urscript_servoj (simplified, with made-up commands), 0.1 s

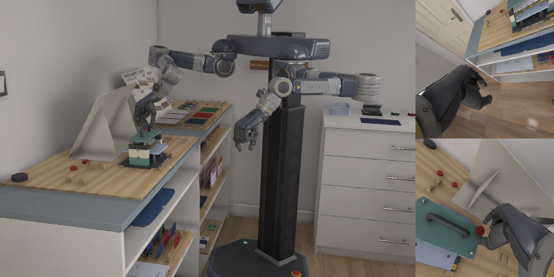R joints 31 97 -97 98 64 -100 118, 512 -181 145, 0 0 -100, 61 -79 0, 19, tips 15 23 124, 15 71 125, 6 43 74, -10 41 66, -22 39 60. L joints 97 88 -91 124 82 -54 9, 387 300 143, 0 0 -100, -94 34 0, 12, tips 15 -28 124, 15 -66 126, 6 -44 74, -10 -40 66, -22 -39 59. Torso joints 588. Base. Camera 1334 1346 569, -58 -77 -27, -80 60 1
right: servoj([0.5374, 1.6985, -1.7011, 1.7036, 1.1119, -1.7392, 2.0568])
right: rq_move(204)
right: set_thumb([0.015, 0.023, 0.124])
right: set_index([0.015, 0.071, 0.125])
right: set_middle([0.006, 0.043, 0.074])
right: set_ring([-0.010, 0.041, 0.066])
right: set_little([-0.022, 0.039, 0.060])
left: servoj([1.6867, 1.5352, -1.5823, 2.1607, 1.4359, -0.9445, 0.1585])
left: rq_move(223)
left: set_thumb([0.015, -0.028, 0.124])
left: set_index([0.015, -0.066, 0.126])
left: set_middle([0.006, -0.044, 0.074])
left: set_ring([-0.010, -0.040, 0.066])
left: set_little([-0.022, -0.039, 0.059])
set_torso([0.588])
set_base([0.000, 0.000, 0.0000])

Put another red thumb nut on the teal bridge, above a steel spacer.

right: servoj([0.6519, 1.7670, -1.6366, 1.7779, 1.1318, -1.7070, 1.8897])
right: rq_move(201)
right: set_thumb([0.015, 0.022, 0.124])
right: set_ring([-0.010, 0.040, 0.066])
right: set_little([-0.021, 0.039, 0.060])
left: servoj([1.6880, 1.5355, -1.5819, 2.1626, 1.4355, -0.9445, 0.1593])
left: rq_move(222)
left: set_index([0.015, -0.066, 0.125])
left: set_ring([-0.010, -0.041, 0.065])
left: set_little([-0.021, -0.039, 0.059])
set_base([0.000, 0.000, -0.0002])
